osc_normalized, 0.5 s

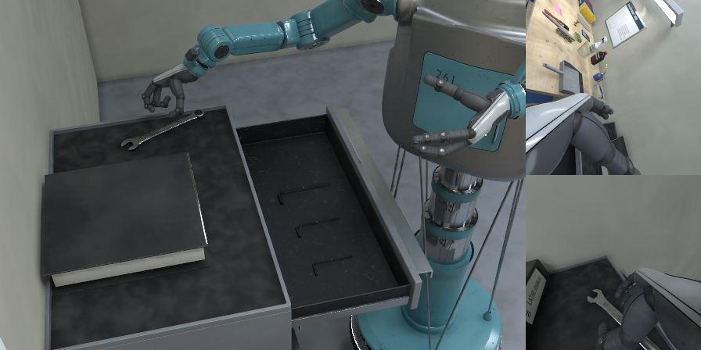R 364 -653 1024, 67 16 -72, 7 -98 -16, 30, tips 16 14 112, 16 75 107, 6 44 74. L 444 23 1340, 32 -94 11, -87 -24 44, 96, tips 15 12 123, 21 -106 124, 4 -106 125. Camera 1339 297 2011, -62 -42 -67, -54 84 -3

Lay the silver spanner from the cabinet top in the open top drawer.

[0.031, -0.087, -0.081, -0.038, 0.500, -0.243, 0.49, 0.002, 0.007, -0.007, 0.003, -0.009, 0.001, 0.000, 0.000, 0.007, 0.000, 0.000, 0.000, 0.000, 0.000, 0.000, -1.00, 0.000, 0.000, 0.000, 0.000, 0.000, 0.000, 0.000, 0.000, 0.000]
